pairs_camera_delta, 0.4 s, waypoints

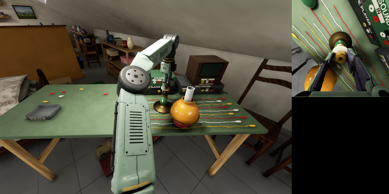R 127 -81 697, 0 82 58, 56 -48 67, 40. Base. Camera 1307, 0 -82 -58

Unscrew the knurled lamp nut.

position x=+0 y=-1 z=+0 rotation rx=+0.5 ry=+45.7 rz=+32.4 | base forward=+0 left=+0 turn_left=+0.0
